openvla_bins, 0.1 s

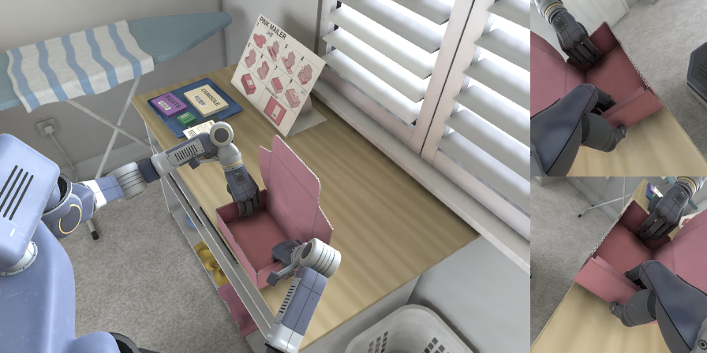R 50 254 1115, 1 70 72, -50 -62 61, 5, tips 15 39 123, 21 58 123, 4 59 124, -13 60 122, -28 61 109. L -74 99 1259, 1 69 73, -52 -62 59, 5, tips 15 -40 121, 20 -59 123, 4 -60 123, -12 -61 122, -27 -61 109. Base. Camera 1773, -1 -69 -72

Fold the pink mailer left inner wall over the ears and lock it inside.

134 126 130 128 128 128 0 128 127 128 128 128 128 128 128 128 128 128 128 128 128 128 135 127 130 128 128 128 0 128 128 128 128 128 128 128 128 128 128 128 128 128 128 128 128 128 128
